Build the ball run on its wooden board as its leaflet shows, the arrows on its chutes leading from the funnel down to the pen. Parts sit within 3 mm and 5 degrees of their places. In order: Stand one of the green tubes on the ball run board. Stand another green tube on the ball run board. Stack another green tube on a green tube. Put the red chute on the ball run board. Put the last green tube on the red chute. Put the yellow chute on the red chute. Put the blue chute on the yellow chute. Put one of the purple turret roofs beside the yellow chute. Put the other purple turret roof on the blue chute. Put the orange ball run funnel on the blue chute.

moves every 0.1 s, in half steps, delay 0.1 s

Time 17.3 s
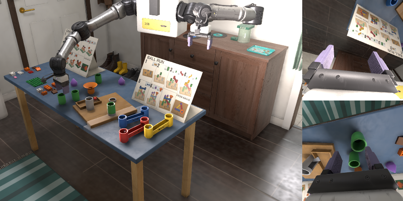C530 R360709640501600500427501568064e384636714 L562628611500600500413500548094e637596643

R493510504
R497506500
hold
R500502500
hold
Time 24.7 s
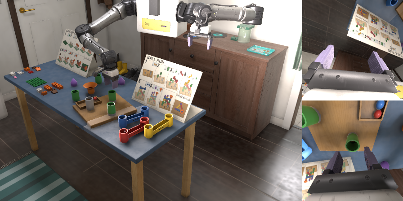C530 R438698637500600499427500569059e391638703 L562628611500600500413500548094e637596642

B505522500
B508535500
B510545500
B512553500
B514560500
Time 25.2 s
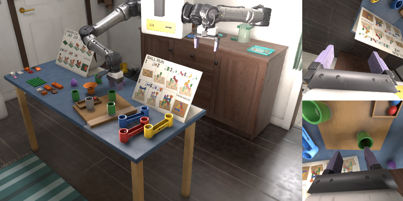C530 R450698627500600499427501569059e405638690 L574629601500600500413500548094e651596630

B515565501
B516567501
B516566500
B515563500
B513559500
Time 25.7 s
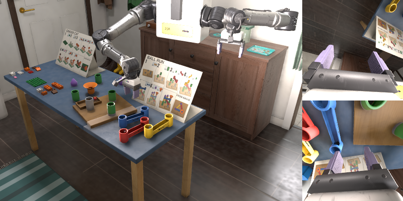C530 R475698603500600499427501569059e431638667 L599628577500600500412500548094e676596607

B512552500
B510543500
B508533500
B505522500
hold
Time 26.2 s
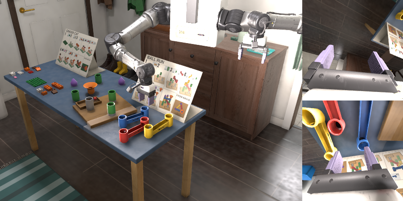C530 R493699587500600499427501569059e447638653 L617628561500600500412500548094e692596592

hold
hold
hold
hold
hold
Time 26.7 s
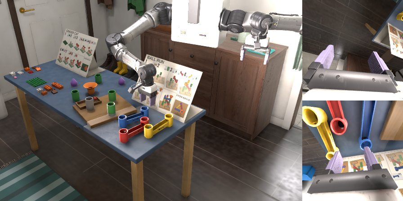C530 R494699587500600499427500569059e447638653 L618628561500600500412500548094e692596592

hold
hold
hold
R486502509
R467502520500500500505
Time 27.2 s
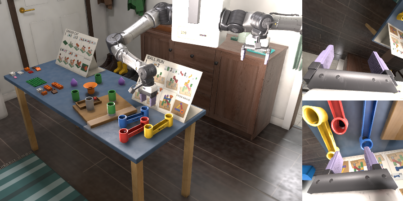C530 R494699587500600499427501569059e447638653 L618628561500600500412500548094e692596592

R442504533
R421506542
R404508554
R392508561e450480583
R386508563e452476589
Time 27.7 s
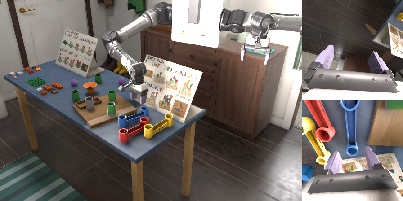C530 R475700597500600499427501569064e436635670 L618628561500600500412500548094e692596592

R382508564e459478589
R383508566e466482588
R385508565e472480583
R385510565e479482578
R383510563e483482571
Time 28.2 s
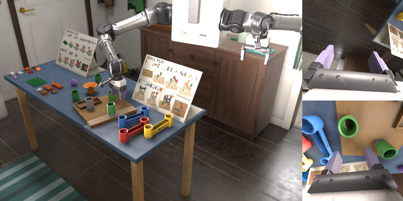C530 R445702614500600499427501569064e427630692 L618628561500600500412500548094e692596592

R385510565e487482566
R385508565
R385508565
R383508566
R385508565501500502500
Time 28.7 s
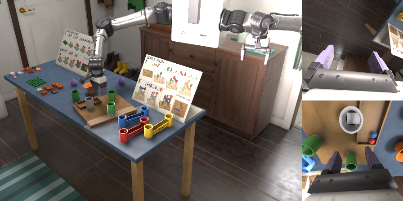C530 R415704630500600499427501569064e425627706 L618628561500600500412500548094e692596592

R385508565
R386510563e499498511
R391512559e501498504
R406512552
R425512541
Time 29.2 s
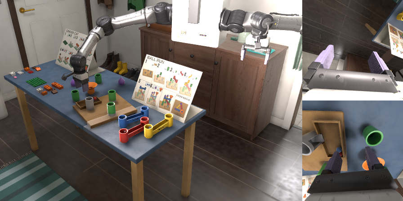C530 R386707647500600500427500569064e425627709 L618629561500600500412500548094e692596592

R454514526
R476514512
R490512503
hold
R502504499
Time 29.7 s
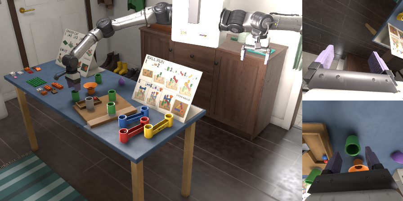C530 R377710652500600500427500569064e426629707 L618628561500600500412500548094e692596592

hold
hold
hold
R500514500
R500530500
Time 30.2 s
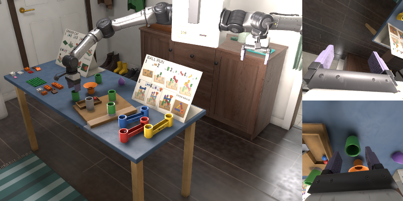C530 R377711652500600500427500569064e426630707 L618628561500600500412500548094e692596592

R501548502
R500552500500500500473
R500542500
R500526500
hold
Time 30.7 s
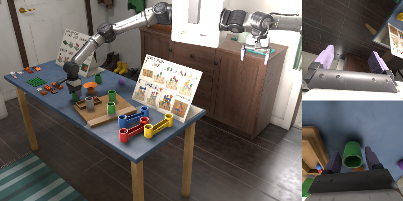C530 R377722652500600500427500569055e428636702 L618628561500600500412500548094e692596592

hold
hold
R499500498500498500490
R500500500500500500490
R502500499500500500500
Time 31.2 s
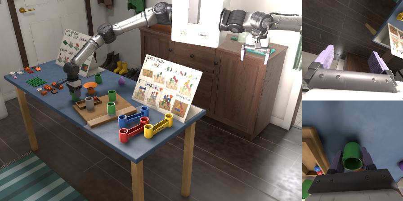C530 R377722652500600500427500568045e428636702 L618628561500600500412500548094e692596592

hold
hold
R510490497
R525478495
R542462491
R559452487e489456546
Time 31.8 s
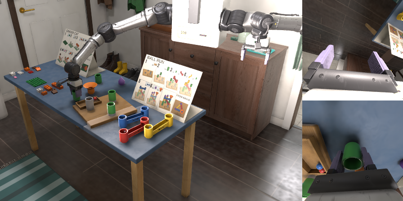C530 R380719651500600500427499568045e427633707 L618628561500600500412500548094e692596592

R577440480e490452547
R590432477e492456543
R599430478
R603434477
R609442475
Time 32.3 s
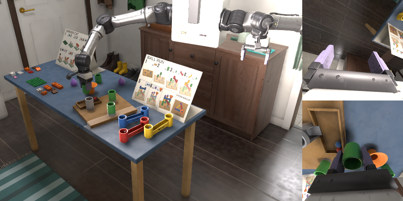C530 R402703646499600500427499568045e425622718 L618628561500600500412500548094e692596592

R609450472
R610464473
R606478474
R593492477
R573500481e498502478
